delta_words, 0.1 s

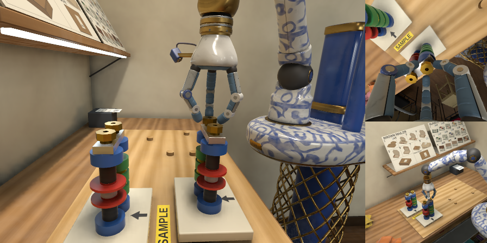R 58 91 425, 0 100 0, 91 0 42, 35, tips 0 -25 146, 22 13 147, -22 13 146. Base. Camera 300, 1 25 97, 100 -4 0

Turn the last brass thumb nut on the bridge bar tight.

R right 1 down 6 away 1 ccw 1 close 8t500506500i495497500m505497500 B500500500
